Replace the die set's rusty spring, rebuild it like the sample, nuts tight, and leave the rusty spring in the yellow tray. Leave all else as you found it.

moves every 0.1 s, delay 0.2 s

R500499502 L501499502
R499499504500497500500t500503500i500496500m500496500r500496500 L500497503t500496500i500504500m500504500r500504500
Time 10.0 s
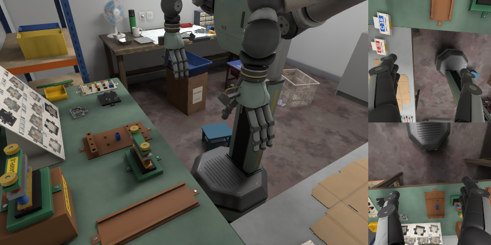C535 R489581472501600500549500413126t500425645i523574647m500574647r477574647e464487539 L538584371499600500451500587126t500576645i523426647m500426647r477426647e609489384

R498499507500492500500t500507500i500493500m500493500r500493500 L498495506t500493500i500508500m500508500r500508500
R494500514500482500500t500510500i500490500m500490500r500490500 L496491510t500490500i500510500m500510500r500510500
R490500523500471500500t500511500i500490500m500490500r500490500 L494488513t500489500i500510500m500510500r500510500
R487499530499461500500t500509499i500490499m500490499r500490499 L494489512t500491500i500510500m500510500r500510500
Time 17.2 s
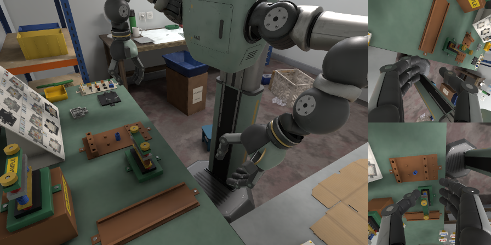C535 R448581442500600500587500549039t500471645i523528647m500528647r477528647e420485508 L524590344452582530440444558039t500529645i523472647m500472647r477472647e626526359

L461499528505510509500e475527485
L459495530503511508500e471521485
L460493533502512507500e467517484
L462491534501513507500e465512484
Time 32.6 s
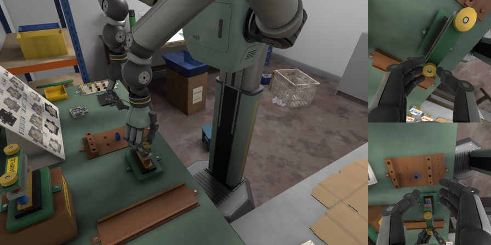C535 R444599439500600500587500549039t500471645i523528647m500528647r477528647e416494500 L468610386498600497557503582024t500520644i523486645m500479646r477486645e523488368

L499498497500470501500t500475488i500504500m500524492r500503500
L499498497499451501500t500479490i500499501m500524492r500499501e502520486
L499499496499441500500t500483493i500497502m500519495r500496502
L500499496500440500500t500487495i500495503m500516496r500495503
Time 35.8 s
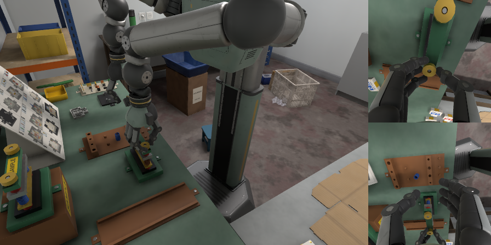C535 R444599439500600500587500549039t500471645i523528647m500528647r477528647e416494500 L468610386498600498581503559026t500522645i523489645m500478647r477489644e529513353

L501499499500558500500t500506500i500490501m500494500r500490501e501490502
L501500499500560500500t500506500i500489502m500495500r500489502
L501500500501559499500i500490502m500498500r500490502e499488504
L501499501501559499500t500501500m500501500r500493501
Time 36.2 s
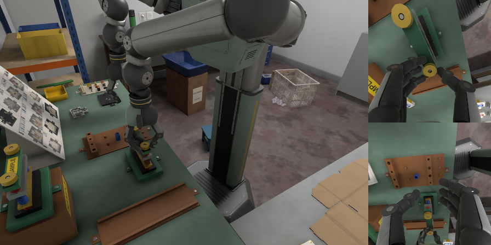C535 R444599439500600500587500549039t500471645i523528647m500528647r477528647e416494500 L468610385496600500600503491033t500525645i523483645m500474647r477484645e530509354

L500498501500558500500
L501499501500559500500i500498500e495487508
L501500500500559500500
L501499500500559500500
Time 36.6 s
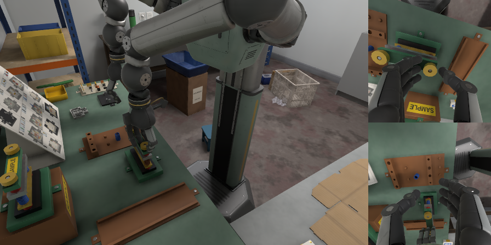C535 R444599439500600500587500549039t500471645i523528647m500528647r477528647e416494500 L468610386498600503556503417036t500528645i523476647m500474647r477475646e529504356

L501499501501559499500e491488511
L501499500500559499500
L500499500500560500500e490486514
L501499501501559500500
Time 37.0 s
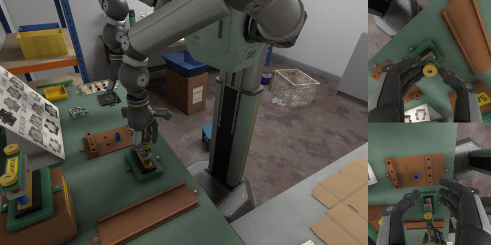C535 R444599439500600500587500549039t500471645i523528647m500528647r477528647e416494500 L468610385501600503470504405036t500528645i523475647m500474647r477475646e527498360

L501499501500559499500e493497507
L501499501500559499500e495505501
L501500501501558500500e498509497
L501500500501559500500e499507497
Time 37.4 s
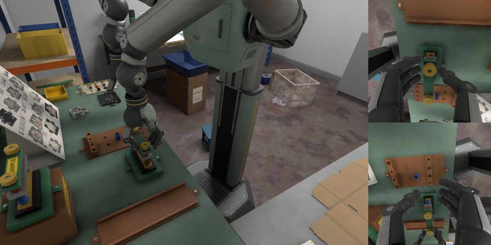C535 R444599439500600500587500549039t500471645i523528647m500528647r477528647e416494500 L468610386504600501407504464036t500528645i523475647m500474647r477475646e524493365

L501499500500559500500e498503500
L501499501500559500500e498501501
L502499501500559499500e498500501
L502499501500560499500
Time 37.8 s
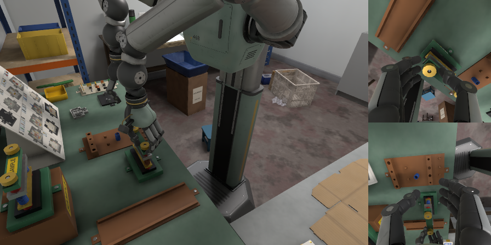C535 R444599439500600500587500549039t500471645i523528647m500528647r477528647e416494500 L468610385503600498413503549036t500528645i523475647m500474647r477475646e523495364

L501500500501559500500
L501500500501558500500
L501499500500559500500
L501499501500558500500t500499500i500501500m500502500r500501500e498486511
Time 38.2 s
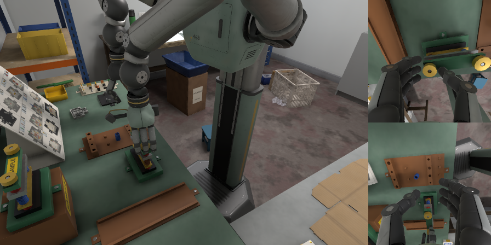C535 R444599439500600500587500549039t500471645i523528647m500528647r477528647e416494500 L468611385501600497484503599036t500528645i523475647m500474647r477475646e523493365

L501499501500542499500t500495500i500505500m500506500r500504500
L501499500500523499500
L501499500501510500500t500495500i500505500m500506500r500504500
Lt500495500i500505500m500505499r500504500
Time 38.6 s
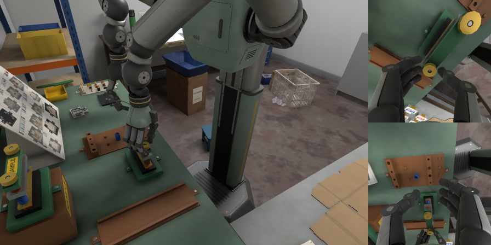C535 R444599439500600500587500549039t500471645i523528647m500528647r477528647e416494500 L468610386499600497553504585031t500526645i523477647m500477647r477477646e523487369

Lt500501500i500504500m500501499r500504500
Lt500499500i500501500m500502499r500501500
L501499501499499500500t500486495i500506498m500509497r500505498
L501500501499495500500t500472487i500512495m500516495r500512496
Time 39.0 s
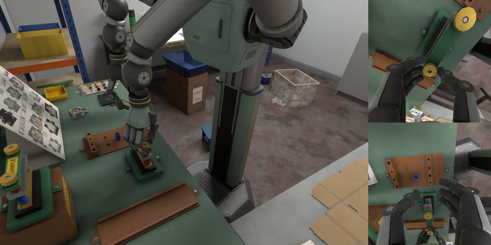C535 R444599439500600500587500549039t500471645i523528647m500528647r477528647e416494500 L468610386498600498557503582027t500524645i523482647m500479647r477481646e523487369

L501499500500488500500t500463479i500518492m500522491r500517493
L500499499500470501500t500468483i500513495m500522492r500513495e502514489
L499499498499451501500t500472486i500507498m500525491r500507498e503521484
L499498497499442501500t500478490i500500501m500525492r500500501
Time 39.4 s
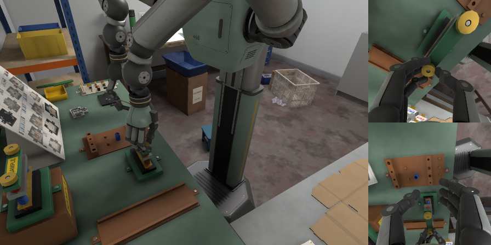C535 R444599440500600500587500549039t500471645i523528647m500528647r477528647e416494500 L468611386499600497545503589022t500517643i523495641m500477647r477493642e523488369

L499498496499439501500t500482492i500496502m500521494r500496502
L500498496500439501500t500486495i500494503m500519495r500494503
L501499497500440501500t500489496i500493503m500516496r500493503
L502499497499440501500t500491497i500494502m500515496r500494502
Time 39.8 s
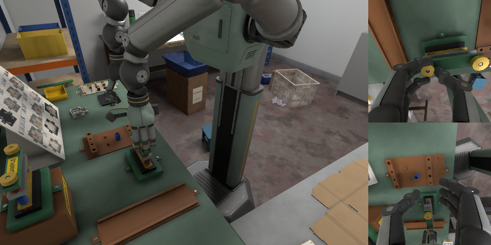C535 R443599440500600500587500549039t500471645i523528647m500528647r477528647e416494500 L467610386502600497463504593022t500517643i523497641m500477648r477495642e523495364

L502499498499440500500t500492497i500495501m500514496r500495501e501513493
L503499499500439500500t500493497i500496501m500512496r500496501
L503499499500440501500m500514496
L503500500500440501500t500490496i500500501m500515495r500499500e504510494
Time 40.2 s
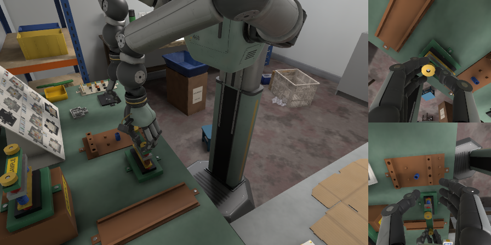C535 R443599439500600500587500549039t500471645i523528647m500528647r477528647e416494500 L467610386504600499404504529023t500519644i523490644m500478648r477488644e524502360

L502499500500441500500t500485495i500502500m500516495r500502500
L502499501500441500500t500483494i500504499m500517495r500504499
L502500501500441500500
L502499501500441500500t500484494e504512494
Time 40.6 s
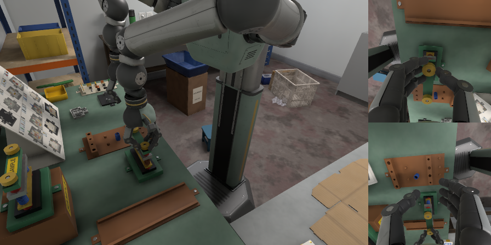C535 R444599439500600500587500549039t500471645i523528647m500528647r477528647e416494500 L467610385503600502418503443023t500519644i523490645m500479647r477487644e527506357

L502499502499441500500t500487495i500499500m500515495r500499500e503507496
L502499503499441501500t500490497i500498501m500514496r500498501e503506497
L501499503500440501500t500492497i500497501m500513496r500497501e503501498
L501499503500440501500m500512496e502500499
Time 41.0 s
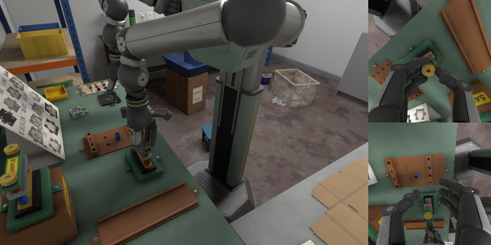C535 R444599439500600500587500549039t500471645i523528647m500528647r477528647e416494500 L468610385501600503493503400023t500519644i523491644m500478648r477490644e529511354

L500500503500441501500t500493498i500498501m500511497r500498501
L500500502500442501500m500512497e500506499
L500499502500442501500t500490497m500513496e499497501
L500499502500441501500
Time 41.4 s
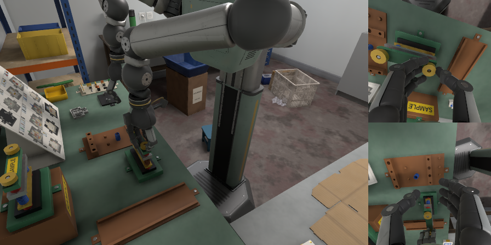C535 R444599439500600500587500549039t500471645i523528647m500528647r477528647e416494500 L468610385497600502574503432024t500520645i523489645m500479647r477487645e531513352

L500500502500440500500t500490497m500512496e495498503
L499500501500441500500t500491497
L499499501499443501500t500493498m500509497e495503502
L499500501500457501500t500497499m500503499e497499502
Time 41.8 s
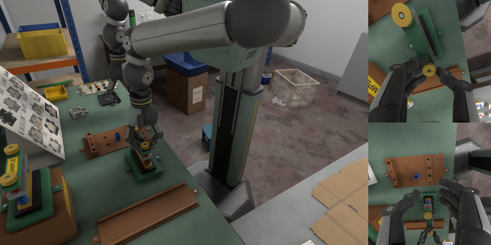C535 R444599439500600500587500549039t500471645i523528647m500528647r477528647e416494500 L468610385497600500599503514023t500520645i523489645m500479648r477487645e530512353

L500500501500477501500t500500499m500499500e497493504
L500499501500495500500t500501500i500499500r500499500
L500499500500509500500i500498500m500499500r500498500
L500500500500530500500t500501500m500499500e500495501
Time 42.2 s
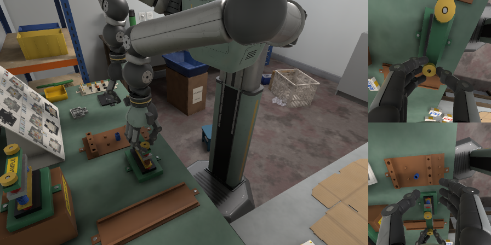C535 R444599439500600500587500549039t500471645i523528647m500528647r477528647e416494500 L468610386497600498579503562026t500522645i523489645m500478648r477487645e529511354

L501500500500548500500t500502500i500497500m500497500r500497500
L501499500500556500500t500506500i500491501m500495500r500492501e500491503
L501499500500557500500t500507499i500489501m500496499r500491501
L501499501501558499500m500498499r500492501
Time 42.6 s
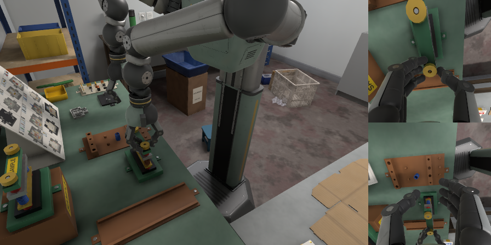C535 R444599439500600500587500549039t500471645i523528647m500528647r477528647e416494500 L468610386497600499599503514030t500524645i523486645m500476648r477484645e529508354

L501499501501559499500t500501499i500494500m500500499
L501499500500558500500t500499500i500497500
L501499500500558500500t500498500e495489507
L501500501500559499500r500499500
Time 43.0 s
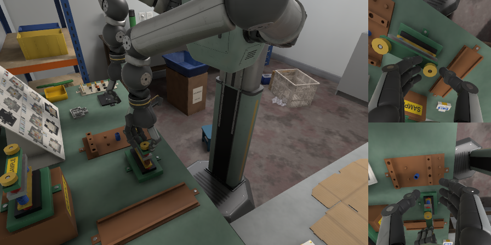C535 R444599439500600500587500549039t500471645i523528647m500528647r477528647e416494500 L468610386498600503574503433038t500529644i523476646m500474647r477476646e530505355

L500500500500560500500e493487510
L501499500501559500500
L501499500501559499500
L501499501500559499500e489487514
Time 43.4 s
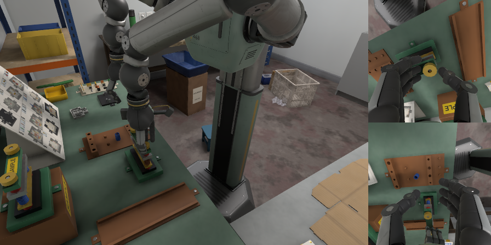C535 R444599439500600500587500549039t500471645i523528647m500528647r477528647e416494500 L468610385500600503494503400036t500528645i523475646m500474647r477475646e528499359

L501499501500558500500
L501499501500558500500e494495507
L501499501501559500500e496504501
L501500501501560499500e497506499
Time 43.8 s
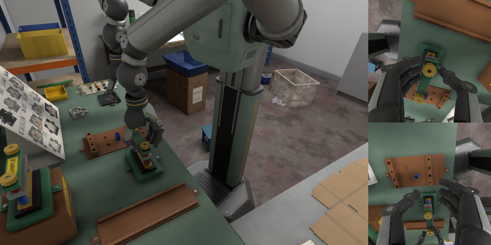C535 R444599439500600500587500549039t500471645i523528647m500528647r477528647e416494500 L468610385503600502419503442036t500528645i523475646m500474647r477475646e524493364

L501500500500559499500e497506499
L501499500500559500500e499505498
L501499501500558500500e500502499
L502499501500560500500
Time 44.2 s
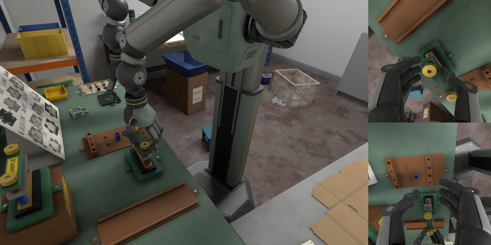C535 R444599439500600500587500549039t500471645i523528647m500528647r477528647e416494500 L468610385504600499404504527036t500528645i523475646m500474647r477475646e523495364

L502499501500560499500e499499501
L501499500501559499500
L501500500501559499500
L501499500501559500500
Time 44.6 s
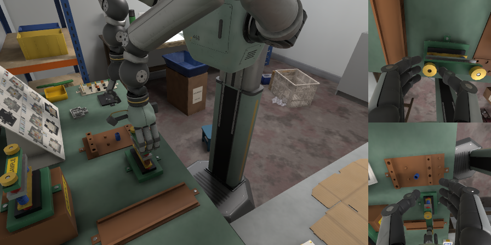C535 R444599439500600500587500549039t500471645i523528647m500528647r477528647e416494500 L468610386502600497461504592036t500528645i523475646m500474647r477475646e523494365

L501499501500558500500m500501500r500501500
L501499501500543500500t500496500i500504500m500504500r500504500
L502499500500525500500t500493500m500505500r500505500
L501499500500511500500t500496500m500505500r500505500
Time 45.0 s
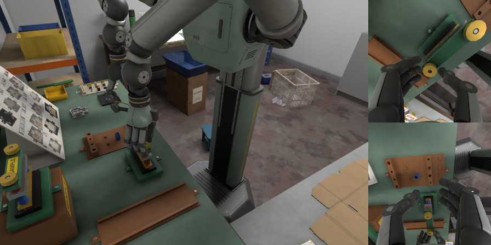C535 R444599439500600500587500549039t500471645i523528647m500528647r477528647e416494500 L468610386498600497544504590035t500528645i523475646m500474647r477475646e524490367

Lt500496500i500504500m500505500r500505500
Lt500501500i500504500m500505500r500505500
Li500504500m500499500
Lt500494499i500501500m500503499
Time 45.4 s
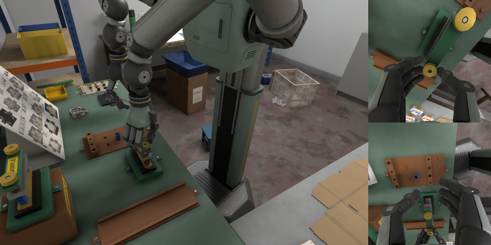C535 R444599439500600500587500549039t500471645i523528647m500528647r477528647e416494500 L468610386498600497557504582027t500524645i523480646m500479647r477481646e524489368

L502500501500495500500t500478491i500508497m500511496r500509496
L502500501500489500500t500465482i500515494m500520493r500516493e498502500
L501499500500472500500t500465480i500517493m500523491r500517492
L499498499500453501500t500469483m500525491r500511496e501519487
